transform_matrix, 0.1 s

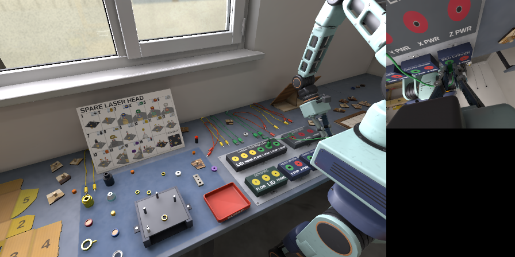R 230 -172 64, -71 0 -71, -1 -100 1, 13. Base. Camera -118 592 587, 76 -32 -57, -41 -91 -4
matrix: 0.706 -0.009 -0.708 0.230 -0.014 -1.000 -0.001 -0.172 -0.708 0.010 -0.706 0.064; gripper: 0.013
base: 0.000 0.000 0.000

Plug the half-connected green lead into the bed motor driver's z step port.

matrix: 0.712 -0.009 -0.702 0.230 -0.012 -1.000 0.001 -0.171 -0.702 0.008 -0.712 0.061; gripper: 0.000
